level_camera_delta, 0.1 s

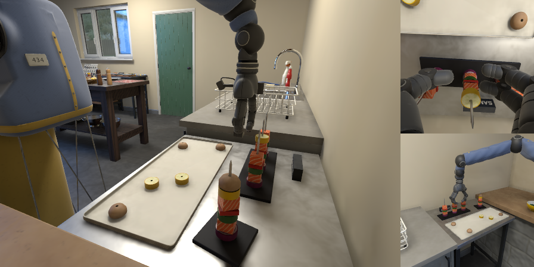R 131 213 603, 0 100 0, 37 0 93, 42, tips 0 -33 159, 15 31 160, -15 32 161. Camera 340, 0 34 94, 100 -1 0

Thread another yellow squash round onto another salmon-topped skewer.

R450510488501500501499t500501500i500500500m500500499
